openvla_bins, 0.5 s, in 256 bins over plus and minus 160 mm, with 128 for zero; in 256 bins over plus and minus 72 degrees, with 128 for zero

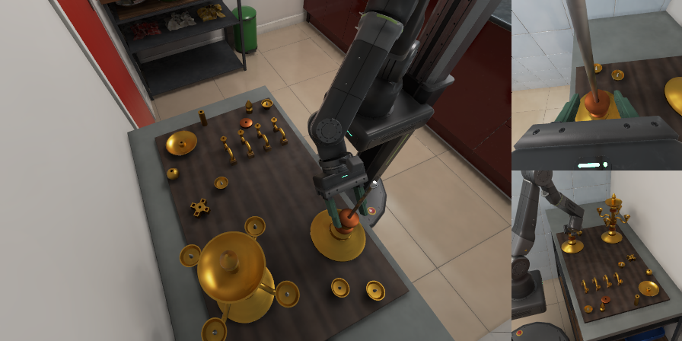R 226 109 599, 32 93 18, -92 35 -18, 64. Base. Camera 1581, -4 -54 -84

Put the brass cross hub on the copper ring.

92 98 142 128 131 133 181 128 128 128
